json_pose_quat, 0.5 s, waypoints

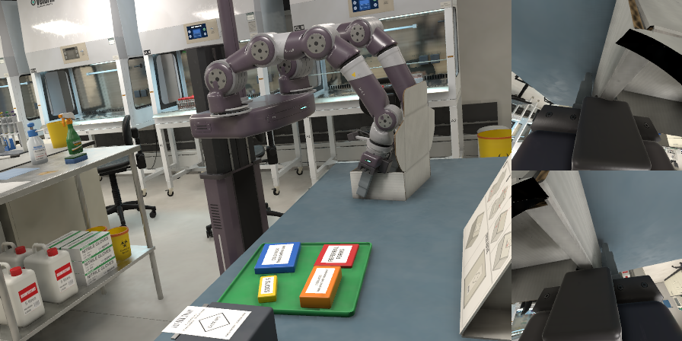R 430 -96 26, -39 -3 -92, 4 -100 2, 20. L 421 135 25, -39 3 -92, 6 -100 -5, 20. Base. Camera 1085 -1358 461, -62 75 -23, 78 60 -14
{"right": {"position": [0.430, -0.096, 0.026], "rotation": [0.014, 0.979, 0.016, -0.201], "gripper": 0.020}, "left": {"position": [0.421, 0.135, 0.025], "rotation": [0.021, -0.980, -0.033, 0.197], "gripper": 0.020}, "base": [0.000, 0.000, 0.000]}

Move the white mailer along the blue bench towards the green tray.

{"right": {"position": [0.426, -0.098, 0.019], "rotation": [0.018, 0.975, 0.013, -0.222]}, "left": {"position": [0.417, 0.134, 0.017], "rotation": [0.017, -0.974, -0.033, 0.223]}}
